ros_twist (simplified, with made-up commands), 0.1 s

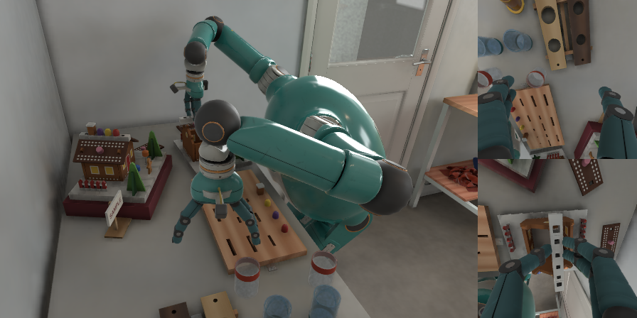R 393 -173 154, 6 -17 -98, 29 -94 18, 13, tips 0 -16 145, 12 15 146, -12 14 147. L 377 492 193, 1 0 -100, 100 -7 1, 126, tips 0 75 145, 12 -74 147, -12 -74 147. Base. Camera 424 981 652, -15 -85 -51, -99 16 3

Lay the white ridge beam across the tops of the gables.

right_twist: {linear: {x: -0.005, y: 0.004, z: -0.005}, angular: {x: 0.00, y: 0.00, z: 0.00}}
right_gripper: {position: 0.000}
right_thumb: {thumb_x: 0.000, thumb_y: 0.000, thumb_z: 0.000}
right_index: {index_x: 0.000, index_y: 0.000, index_z: 0.000}
right_middle: {middle_x: 0.000, middle_y: 0.000, middle_z: 0.000}
left_twist: {linear: {x: 0.000, y: 0.000, z: 0.000}, angular: {x: 0.00, y: 0.00, z: 0.00}}
left_gripper: {position: 0.126}
left_thumb: {thumb_x: 0.000, thumb_y: 0.000, thumb_z: 0.000}
left_index: {index_x: 0.000, index_y: 0.000, index_z: 0.000}
left_middle: {middle_x: 0.000, middle_y: 0.000, middle_z: 0.000}
cmd_vel: {linear: {x: 0.000, y: 0.000}, angular: {z: 0.00}}
